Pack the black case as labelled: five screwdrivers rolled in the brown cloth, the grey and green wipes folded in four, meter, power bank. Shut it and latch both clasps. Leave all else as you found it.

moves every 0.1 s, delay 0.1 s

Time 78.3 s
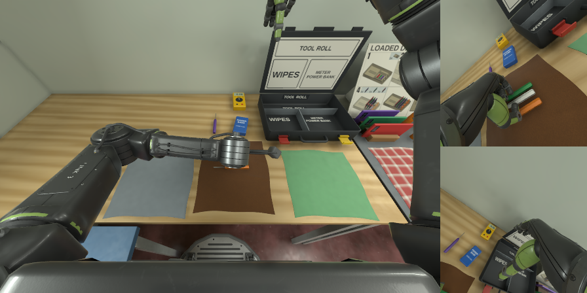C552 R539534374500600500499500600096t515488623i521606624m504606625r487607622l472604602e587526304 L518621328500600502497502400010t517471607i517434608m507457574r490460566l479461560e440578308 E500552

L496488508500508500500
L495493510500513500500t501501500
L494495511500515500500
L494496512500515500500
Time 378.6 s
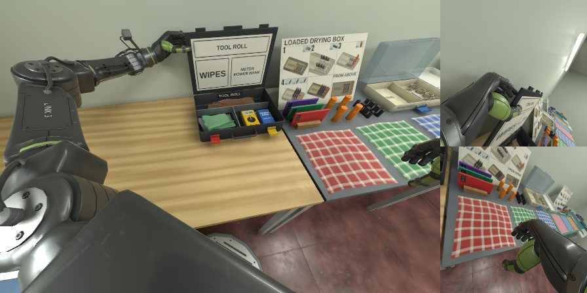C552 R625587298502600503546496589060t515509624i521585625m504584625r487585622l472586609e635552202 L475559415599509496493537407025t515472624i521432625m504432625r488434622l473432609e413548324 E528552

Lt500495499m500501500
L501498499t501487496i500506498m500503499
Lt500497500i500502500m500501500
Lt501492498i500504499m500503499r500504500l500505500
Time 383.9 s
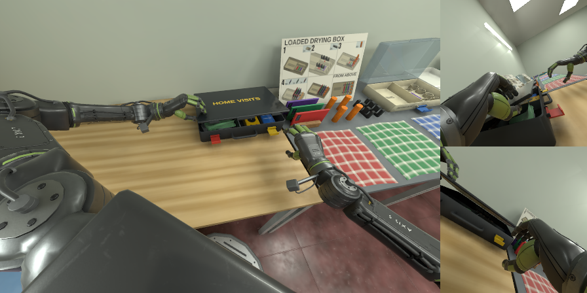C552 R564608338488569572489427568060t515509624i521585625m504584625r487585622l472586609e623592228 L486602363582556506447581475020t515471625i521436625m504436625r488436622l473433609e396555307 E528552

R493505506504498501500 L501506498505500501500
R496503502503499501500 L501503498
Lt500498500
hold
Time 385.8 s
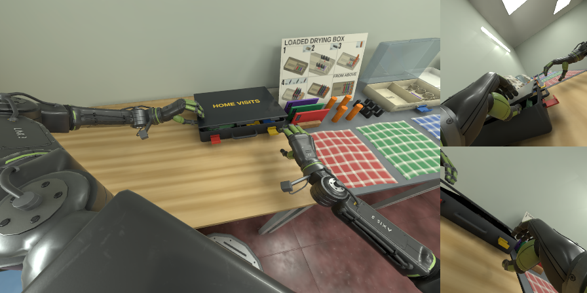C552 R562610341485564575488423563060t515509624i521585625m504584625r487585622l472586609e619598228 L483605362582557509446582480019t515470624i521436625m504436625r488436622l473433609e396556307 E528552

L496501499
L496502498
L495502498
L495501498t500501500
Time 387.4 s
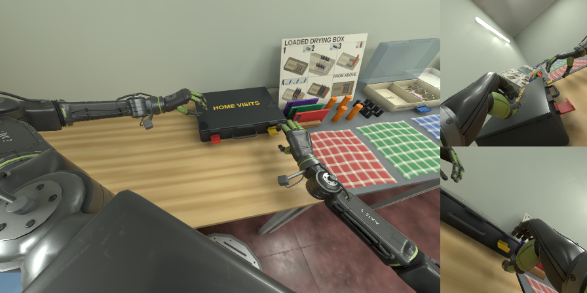C552 R561611347485561578488420559065t515507624i521587625m504587625r487588622l472589609e615601231 L489599368572567518437574476008t516463623i521441624m504438625r488441622l473439609e394554304 E528552

R499500505501500500500 L541497515501498503500t499502502i500501501m500503501
R499500505502500500500t500499500i500501500 L540496514501497504500e524497527
R498500504 L540496514501497504500t500501502i500502501m500503501
R499500505502500501500i500501500m500501500r500501500l500502499 L541496515501498504500t500498500i500501500m500501500r500502500l499502500
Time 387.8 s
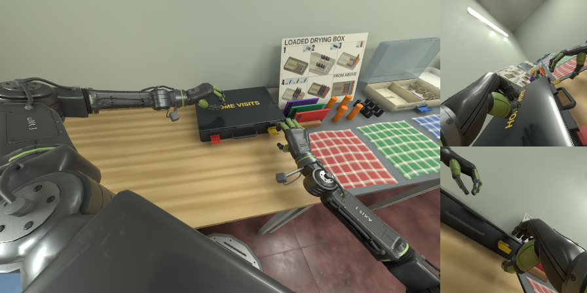C552 R561611350485559579488419558067t515506624i521587625m504588625r487588622l472589609e612603233 L507598376568571521434571474007t515464624i521442625m504441625r488442622l473440609e404553316 E528552

R500500506 L541497515500498504500t501488496i500506498m500504498
R499501505501500500500t500499500i500501500 L541497515500497503500t500497499i500502499m500502499r500505500l500505500
R499500505502500500500 L541496515501497503500t501492497i500505499m500503499
R499500505 L540497514501497504500t500502502i500501501m500503501r500505500l500505500
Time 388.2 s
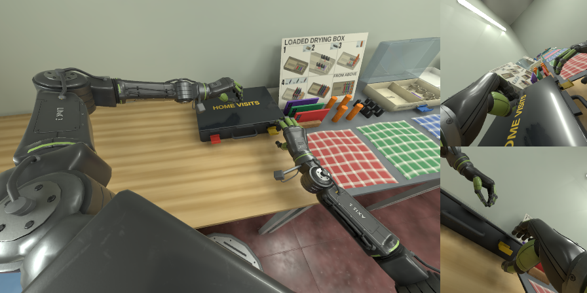C552 R560611353484557580489418556068t515505624i521588625m504589625r487589622l473588610e609606234 L525598383563574523431567472000t515458622i521445624m504444624r488446622l472444609e417553326 E528552

R498500508 L537501513501498503500i500502501
R498499512501500500500e493501511 L534506511501498502500t500501502i500503501m500503501
R497500514e491501513 L527511509t500499500i500502500m500501500
R497500514e491500512 L520512506t501491497i499506498m500503499
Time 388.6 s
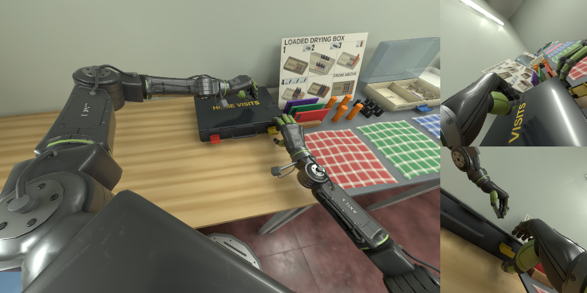C552 R559612358484556581489417555068t515505624i521588625m504589625r487589622l473588610e606607237 L540600389559577525429564470000t515459624i521447626m504447625r488449622l472447609e432555333 E528552

R498499511e492500510 L513510504t502482493i499510496m500506498
R498499507e495501507 L509507502t502481492i499511495m500506497
Re497501504 L505503500500500500500t501491497i500506498m500502499
Lt501499500i500503499m500499500
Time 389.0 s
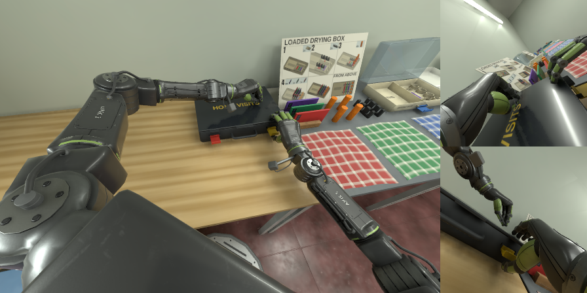C552 R558612362484556581489417555068t515505624i521588625m504589625r487589622l473588610e603607241 L546605391559577525429564470000t514455623i521448626m504450624r488450622l472447609e439559335 E528552

Li500502499
Lt500499499m500501500
Lm500501500
R501497499 L500502499
R501495499 L500505499
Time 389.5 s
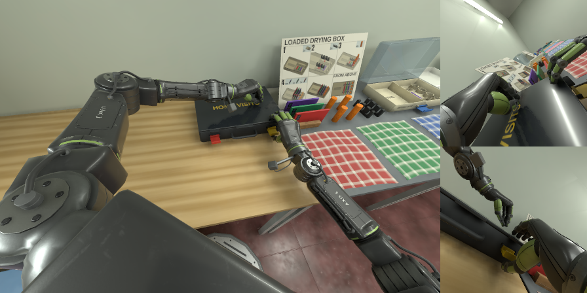C552 R558612362484556581489417555068t515505624i521588625m504589625r487589622l473588610e602608241 L546604391559577525429564470000t515457623i521447625m504449625r488450622l472447609e440559335 E528552

R500494499 L500506498
R500494498 L500505498
R501494497 L500506498t502490497i499507498m501503499
R501493497 L501506499t503483492i499513495m501505497
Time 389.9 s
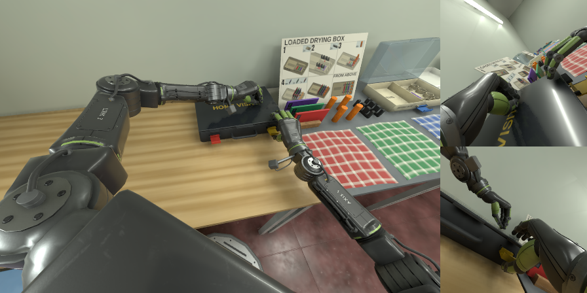C552 R558611362484556581489417555069t515505624i521588625m504589625r487589622l473588610e604606242 L546606391559576525430565470000t514455622i521446626m504449625r488450622l472447609e440561335 E528552

R501493497 Lt503480491i499515494m501507497
R501493497t501500500 L501505499t503482491
R501492497 Lt501491495i498509496m500504498r500504500l500502500
R501491498 Lt501497498i497505498m500503499l500504500
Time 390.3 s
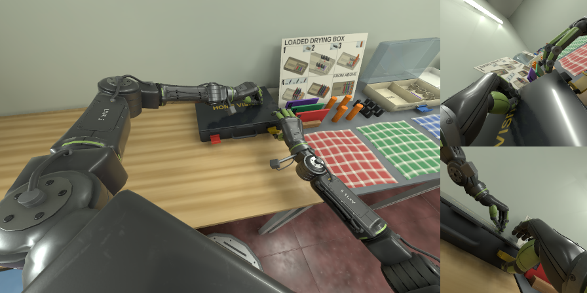C552 R558608361484556581489417555069t515505624i521588625m504589625r487589622l473588610e606604242 L546607392560576525430565470000t515451621i524448626m505449625r488450622l472447609e440562335 E528552

R501492499 Lt500501500i497503499m500501499
R500492500
R499492501 Lr500501499
R500491501 Lt501499501i498506498r500497499l500496500
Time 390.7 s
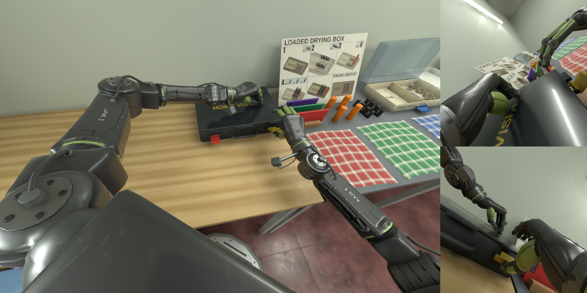C552 R558605361484556581489417555069t516504624i521588625m504589625r487589622l473588610e608602243 L546607392560576525430565471000t515452621i522446626m504448625r488453622l472451609e440562336 E528552

R500492502t499501500
R500494502e502494505 Lm500503499
R500496501e502496503 Lt501498500i499508497
Re501498501 L501504499t502497499
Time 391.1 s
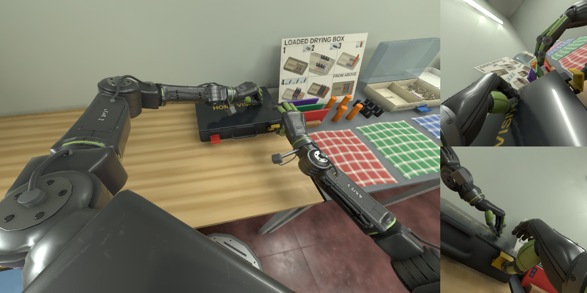C552 R558602362484556581489417555070t515504624i521588625m504589625r487589622l473588610e609599245 L546607392560576525430565471000t514451622i521445626m504447625r488450621l472448609e440562336 E528552

Rt500501501 Lt502496498i499509496m500504498
Lt502495498i499510496
Rt500501500 Lt502494498r500501500
R500497500 Lt501502501i499506498m500502499r500499500
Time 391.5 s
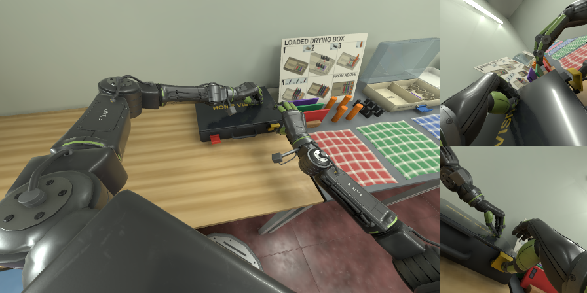C552 R558602362484556581489417555069t515504625i521588625m504589625r487589622l473588610e609599245 L546607392560576525430565470000t514451621i522446626m504448625r488450621l472447609e440562336 E528552

R500495502 Lt502495498i498510497m501504498r500501500
R500494503 Lt503491496i498512495m501505497
R500494503 Lt503490496i499513495m501506497r500501499
R499495502 Lt503489495
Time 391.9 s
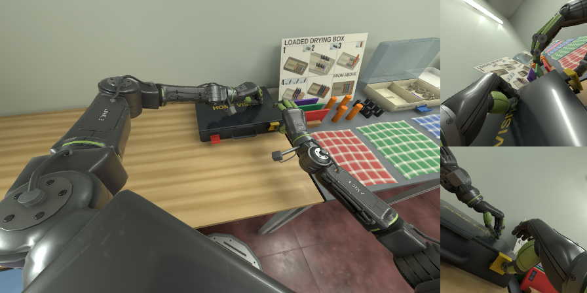C552 R558600363484556581489417555070t515504624i521588625m504589625r487589622l473588610e609598246 L546607392560576525430565470000t514450621i521446626m504448625r488451621l472447609e440562336 E528552

R499496502t500502500 Lt502492497i499511496m500505498r500501500l500504500
R500497502 Lt502498499i498508497m500504498r500499501
R500498502t501505500 Lt501501501i498506498m500503499
R500498502t501506501
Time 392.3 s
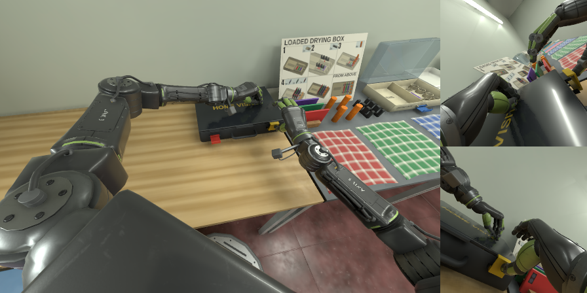C552 R558600364484556581489417555073t515501624i521588625m504589625r487589622l473588610e609597247 L546607392559576525430565470000t514450621i522446626m504448625r488451621l472451609e440562336 E528552

Rt501507501 Ll500496500
Rt501508501 Lt502499499i499508497
R500499501 Lt502498499i499509497m500504498
Rt501510501 Lt502497499i499510497
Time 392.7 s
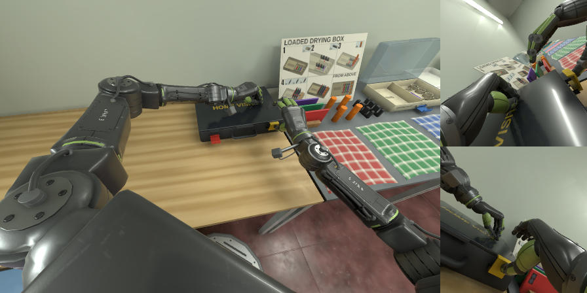C552 R558599365484557581489418556073t515500624i521588625m504589625r487589622l473588610e609596248 L546607392559576525430565470000t514451621i521445626m504447626r488450621l472448609e440562336 E528552

R499498502 Lt502495498i499510496
R499498504t501511501 Lt502494498m501504498
R499498505t501512501 Lt503493498i499511496m501505498r500501499
R499498505 Lt503496499i499509497m501504498r500501500l500504500
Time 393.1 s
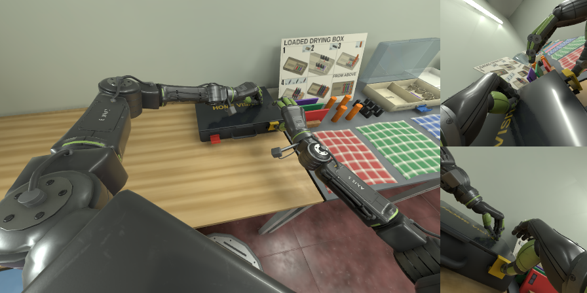C552 R557599365484557581489418556074t515500624i521588625m504589625r487589622l473588610e609596249 L546607392559576525430565470000t514451621i521446626m504448625r488450621l472447609e440562336 E528552

R499498505t501514500 Lt502500500i499507498m500503499r500499500l500501500
Rt501515500
Rt501516500 Lt502499500i499508497r500499500l500498500
Lt502498499
R500498503t502516501 Lt502497499i499509497m501504498
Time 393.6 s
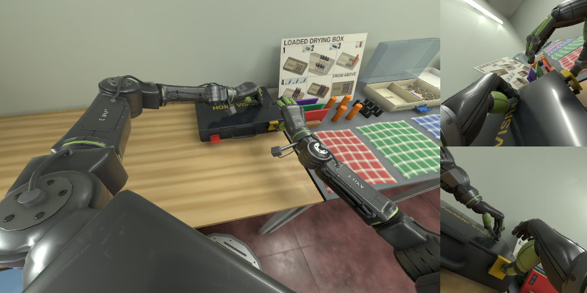C552 R557599366484558580489418556072t514501624i521588625m504589625r487589622l473588609e609595250 L546607392559576525430565470000t514451622i521446626m504448626r488450621l472448609e440562336 E528552

R501498497t502517501 Lt503496499i499510497
R502499491 L499502499t502499500i499508497m500503498l500504500
R502499487t501515500 L499500499t502500501i500507498
R501499483 L499497499t502499500i499508497l500499500
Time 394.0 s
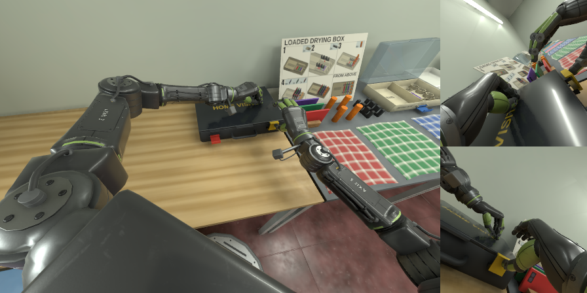C552 R558600363484557581489418556061t516512625i521588625m504589625r487589622l473588609e610596247 L546607391560576525430565471000t514451622i521445627m504448626r488450621l472449610e440562335 E528552

R499503479t500499500e505506485 L499493499t502498499m501503499
R496505479t499489500e503507485 L500490498t502496499i499509497m501504499
R497503486t499487500e501505491 L500491498t502494498i499509497
Re500502497 Lt502493497i499509496m500504498
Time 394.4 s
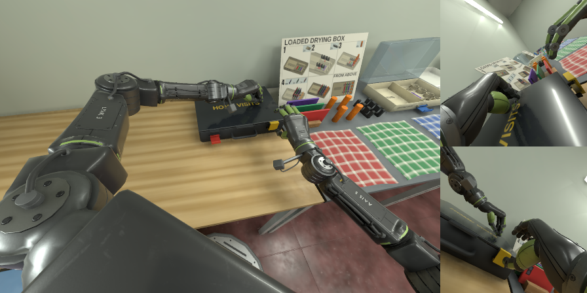C552 R557601355484556581489417555062t516512625i521588625m504589625r487589622l473588609e612599240 L546605391559577525429564470000t514452622i521446626m504449626r488450621l472447610e439560335 E528552

R500500499
Rt500498500 Lt502500500i499506498m500502499
Lt501502501i500504499
Lm500501499
Lt501501500
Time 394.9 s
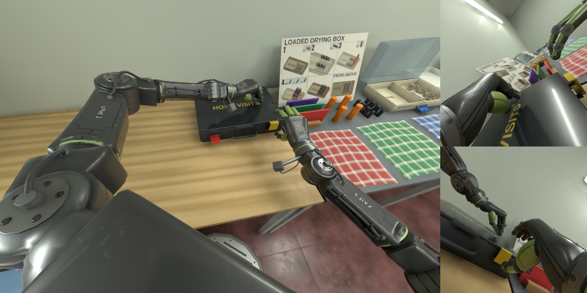C552 R557601354484556581489417555069t515505625i521588625m504589625r487589622l473589609e612599240 L546604391559577525429564470000t514453623i521446626m504449626r488450621l472447610e439559335 E528552

L501498498
Lt501501500m500501500
hold
Li500503499
hold
R490500495 L495497498t500501500
R473503489e490509504 L487494496
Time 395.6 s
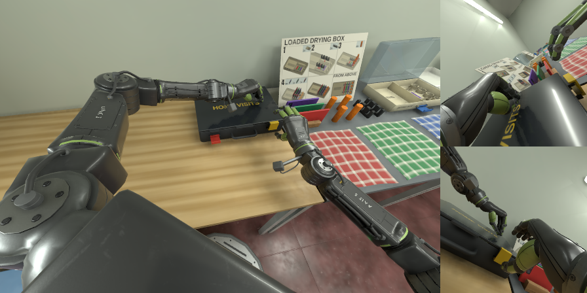C552 R557601354484556581489417555069t515505625i521588625m504589625r487589622l473589609e612599240 L546604391559577525429564470000t514454622i522447626m503449626r488450621l472447610e439559335 E528552

R460506485e484513506 L481491495
R456506485e481515507 L478491495
R456506487e477516509 L474493494
R457507489e475516510 L467496493
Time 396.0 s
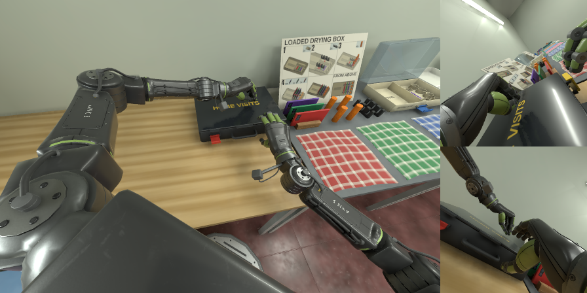C552 R540604348484556581489417555069t515505625i521588625m504589625r487589622l473589609e606604242 L537601390559577525429564470000t514454622i522447626m503449626r488450621l472447610e433557334 E528552

R457508491e472516510 L462498492t500501500
R457508492e470515509 L459498491
R457508492e468514509 L458498491
R457508491e467513508 L458499491
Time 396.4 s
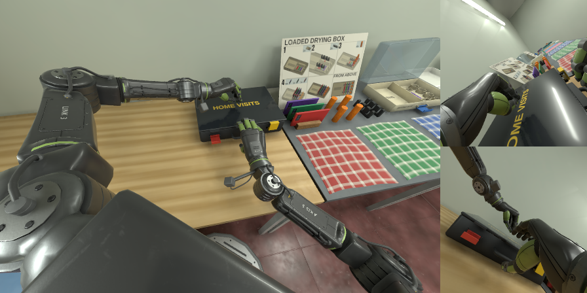C552 R521608345484556581489417555069t515505625i521588625m504589625r487589622l473589609e594611246 L520600386559577525430564470000t514455622i522447626m503449626r488450621l472447610e420553328 E528552

R459507493e467512507 L460500491m501501499
R462507497e467509508 L463500492
R470506504e472504510 L468503493
R482503513 L475506494
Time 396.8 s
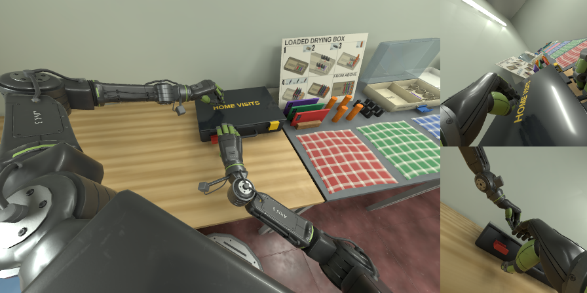C552 R503612343484556581489417555069t515505625i521588625m504589625r487589622l473589609e580616249 L503601383559577525430564470000t514455622i522447626m504449625r488450621l472447610e408551319 E528552

R492501518 L483507496t500501500
R497499516 L490506497i500502500
R499499509 L495503498
hold
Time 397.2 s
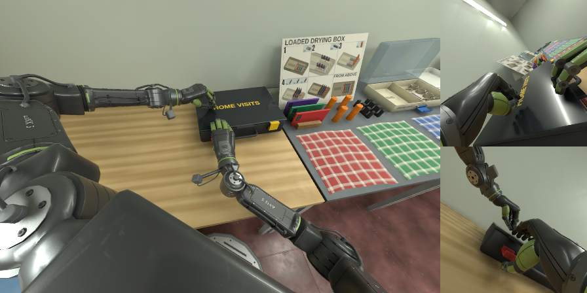C552 R500612350484556581489417555069t515505625i521588625m504589625r487589622l473589609e573615253 L496604381559577525429564470000t514455622i522447626m504450625r488450621l472447610e404551315 E528552

L500499499
hold
R500499499
hold
L501499498
R500497499 L501502498
R500495499 L500505499
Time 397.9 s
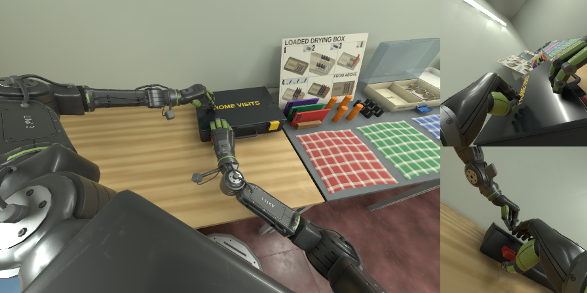C552 R499612351484556581489417555069t515505625i521588625m504589625r487589622l473589609e573615254 L496604381559577525429564470000t514456622i523448626m504450625r488450621l472447610e404551315 E528552

R501493499 L500506499
R501493498 L501504499
R501493497 L501503499
R501493496 L501504499t501493497i499507497m500503498
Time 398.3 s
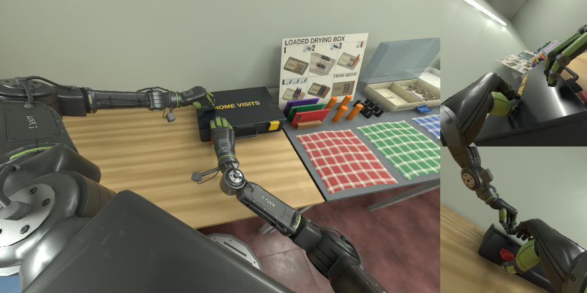C552 R499610351484556581489417555069t515504625i521588625m504589625r487589622l473589609e573615254 L496607381559577525430564470000t514454621i523447626m504449625r488450621l472447610e404552316 E528552

R502492497 L501504499t502485493i498512495m500506497r500502499
R502491498 L500504499t502482491i498513494m500507497
R501491498 Lt502487495i498510496m500505498l500504500
R500491499e501496505 Lt502493498i498506498m501504499r500500501
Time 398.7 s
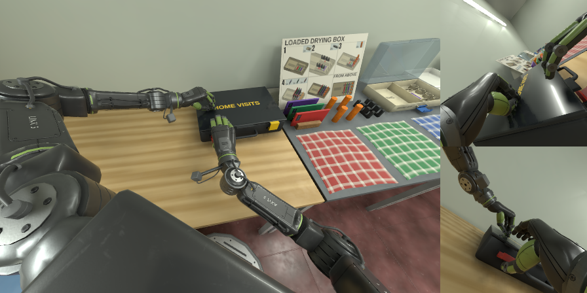C552 R500607350484556581489417555069t515504625i521588625m504589625r487589622l473589609e574614255 L496607382560576525430565471000t514452620i523450625m503449625r488451620l472447610e404553316 E528552

R500491500e501495506 Lt501499500i498503499m501503499r500499501
R500491501t500501499e500495506 Lt501500501i498503499m501502500
R500491502e501494507 Lm500502499
R500491503e502492510 Li498505498
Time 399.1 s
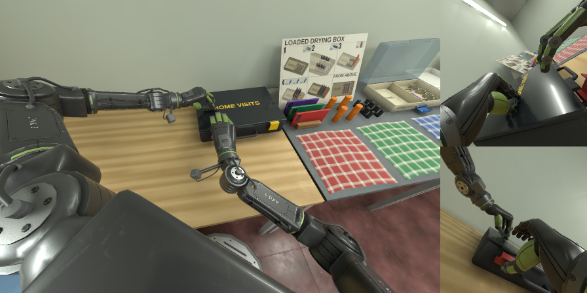C552 R500604350484556581489417555070t515504624i521588625m504589625r487589622l473589609e575613257 L496607382560576525430565471000t514452621i523447626m504449625r488451621l472451610e404553316 E528552

R500492503e502491510
R500492503e502490510 Lt502499501i498507498m501503499
R500494503e502490510
R500495504t500501501e502491509
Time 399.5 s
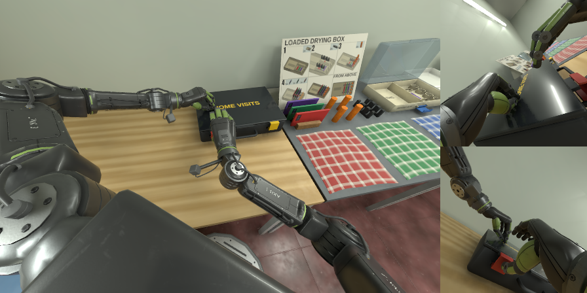C552 R499601351484556581489417555069t515504624i521588625m504589625r487589622l473589609e576609261 L495607382560576525430565470000t514451622i522446627m503448626r488451621l472451610e404553316 E528552

R500495505e501491509 Lt502501500i499507497r500499500l500497500
R500496506e500490509 Lt502501500
R500497506t500506501e500490509 Lt502500500i499508497
R500498506t500508501e500492508 Lt502497500i499508497m500504498l500498500
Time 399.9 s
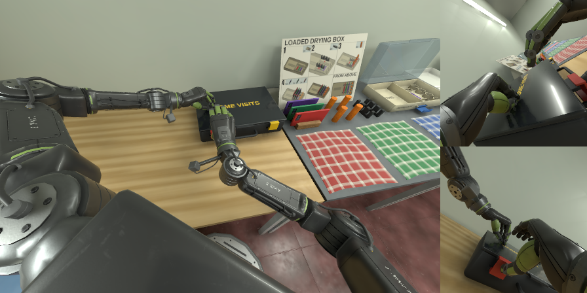C552 R499599353484556581489417555075t515499624i521588625m504589625r487589622l473589609e577605265 L496607382560576525430565470000t513451622i521446626m504448626r488450621l472449610e404553316 E528552

R501499506t500511501e499495505 L500504500t503496499
Rt501513501e498498502 Lt503496499
Rt501514501 Lt503500500i500506498m501503498
Rt501516501 Lt502504501i500503499m500502499
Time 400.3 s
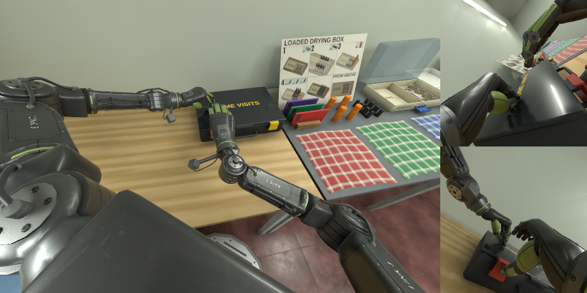C552 R498599354484557580489418556076t514497624i521588625m504589625r487589622l473589609e578602267 L495607382560576525430565470000t513451622i521447626m503448626r488450621l472447610e404553317 E528552

Rt501516501 Li500503499
Rt502517501 Li500503499
Rt502518501 Lt501502500
Rt502519500 Lt502495497i500507498m501504498r500501500
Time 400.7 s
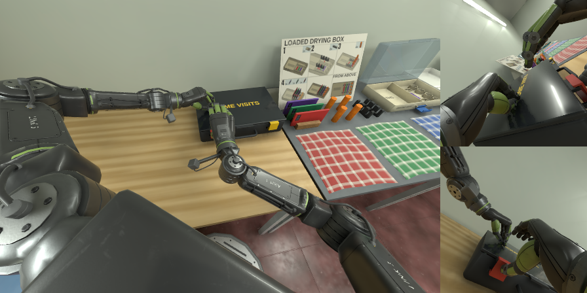C552 R498599354484557580489418556074t514499624i521588625m504589625r487589622l473589609e577602267 L495607382560576525430565470000t513452622i522448626m503448626r488450621l472447610e404553317 E528552

Rt502519500 Lt502490495i499509497m501505498r500501499
Rt501520500 Lt503488494i499510496m501506497r500502499l500504500
Rt501519500 Lt502493497i498507497m501505497r500501500
Rt501519500 Lt502498500i498504498m501504498r500499501
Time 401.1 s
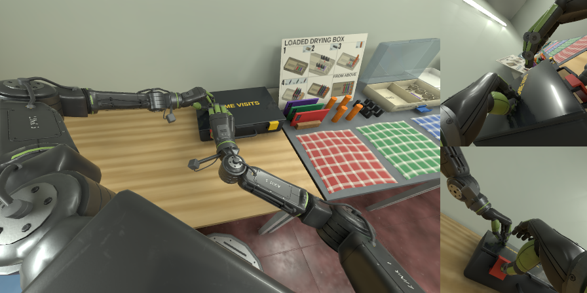C552 R498599354484558580489418556072t515502624i521588625m504589625r487589622l473589609e578602267 L495607382560576525430565470000t513451621i524450626m503448626r488451621l472447610e404553316 E528552

Rt501520500 Lt501500501i497503499m501504499
R501497504 Lr500500501
R501497505t500521500e500495505 L501504499
R501496506e501491507 Lt502499501i498507498r500501500
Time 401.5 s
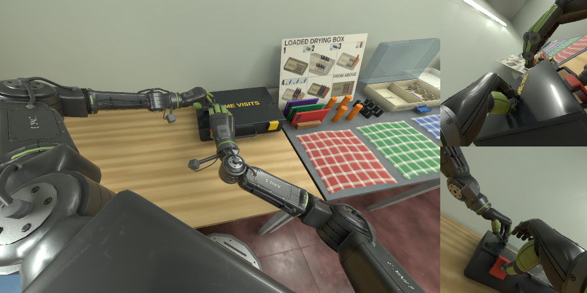C552 R498599354484558580489418556071t516502624i521588625m504589625r487589622l473590609e577602267 L495607382559576525430565470000t513451621i522447626m504448626r488450622l472451610e404553316 E528552

R502496506t500521500e501491507 Lr500502499
Rt500521500e500494505 L501505499
R503497504502501500500 Lt503502501i499505498m500504498r500498500
Rt499522499 Lt503499500i499507497m501505497r500501500
